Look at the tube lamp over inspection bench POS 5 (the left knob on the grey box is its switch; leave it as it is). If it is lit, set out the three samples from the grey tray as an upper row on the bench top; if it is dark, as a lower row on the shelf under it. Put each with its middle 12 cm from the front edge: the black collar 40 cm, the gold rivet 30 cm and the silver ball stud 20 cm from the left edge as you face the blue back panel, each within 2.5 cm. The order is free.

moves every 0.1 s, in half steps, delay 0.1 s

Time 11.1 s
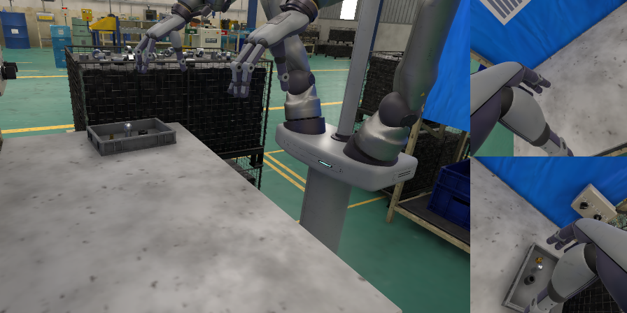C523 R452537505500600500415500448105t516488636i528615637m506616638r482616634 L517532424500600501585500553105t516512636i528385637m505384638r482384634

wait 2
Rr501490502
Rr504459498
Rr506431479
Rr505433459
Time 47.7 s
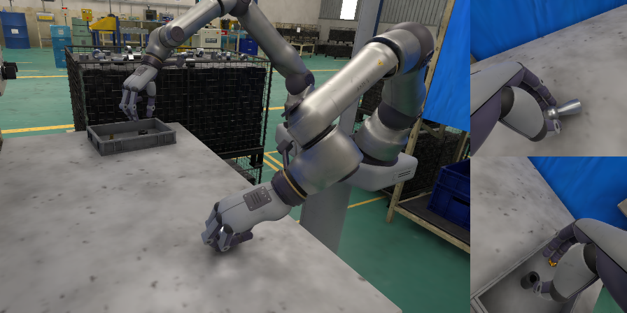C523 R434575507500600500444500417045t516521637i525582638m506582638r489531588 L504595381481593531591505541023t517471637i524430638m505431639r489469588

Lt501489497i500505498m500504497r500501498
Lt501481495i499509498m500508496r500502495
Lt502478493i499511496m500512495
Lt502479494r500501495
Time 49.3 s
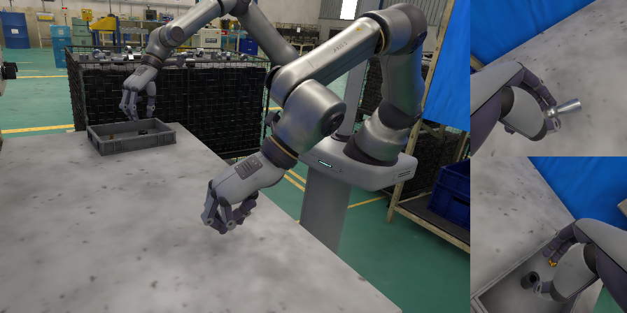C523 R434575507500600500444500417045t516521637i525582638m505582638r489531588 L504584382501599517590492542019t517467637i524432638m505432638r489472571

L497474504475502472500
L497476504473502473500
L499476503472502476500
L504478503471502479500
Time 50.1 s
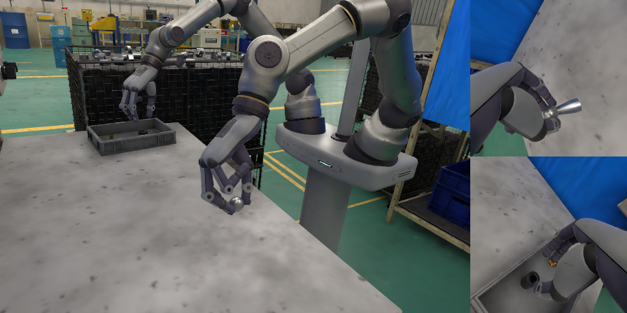C523 R434575507500600500444500417045t516521637i525582638m505582638r489531588 L507574382535591476587478545019t517467636i524432638m505432638r489472571

L516494501469504487500
L518498500467504488500
L521500501465504489500
L521502501466504490500
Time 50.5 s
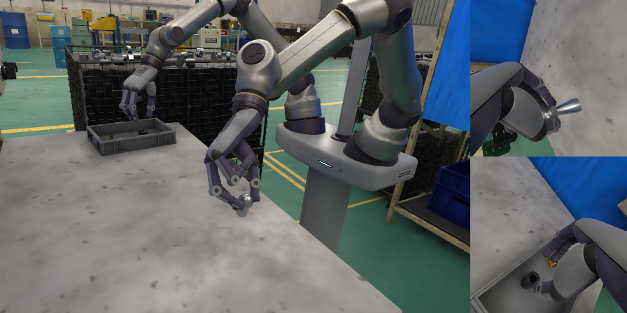C523 R434575507500600500444500417045t516521637i525582638m506582638r489531588 L511573381542578455586481547019t517467636i524432638m505432638r489472571

L521506501467502492500
L522508500465502493500
L522512500465502493500
L521518501466500495500
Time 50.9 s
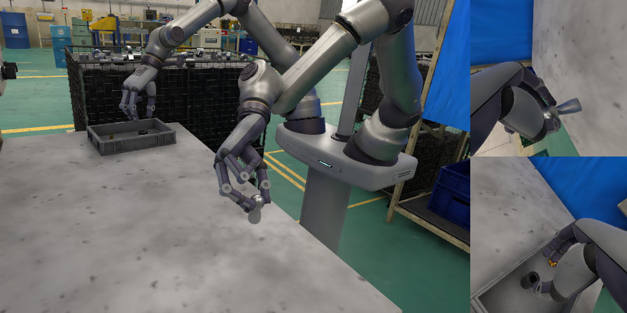C523 R434575507500600500444500417045t516521637i525582638m505582638r489531588 L516573380545561435586489550019t517467636i524432638m505432638r489472571

L518524500466500495500
L515528499469500496500
L512532501476498497500
L507536501486498498500
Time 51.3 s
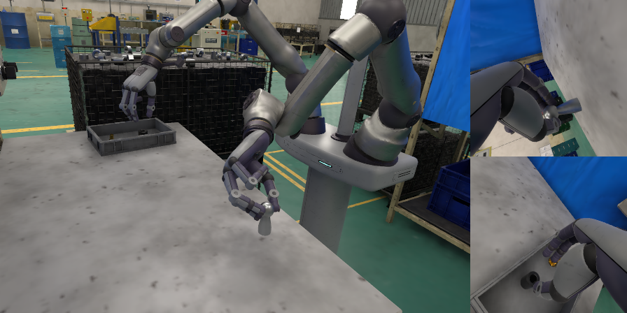C523 R434575507500600500444500417045t516521637i525582638m505582638r489531588 L520578380547543423586498551019t517467636i524432637m506432638r489472571

L504530500
hold
hold
L500500500
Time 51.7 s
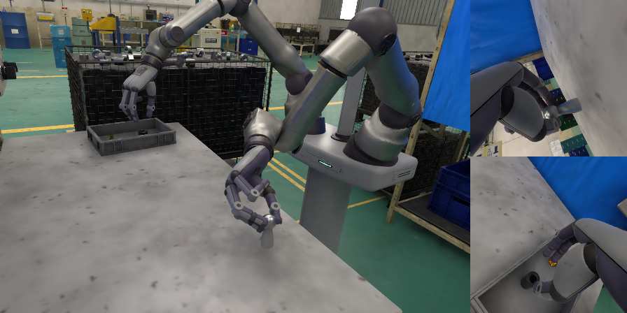C523 R434575507500600500444500417045t516521637i525582638m505582638r489531588 L521583380547540421586500552019t517467636i524432637m506432638r489472571

hold
L500506500
L499518503t501481494m500511495
L499524503
L499518503
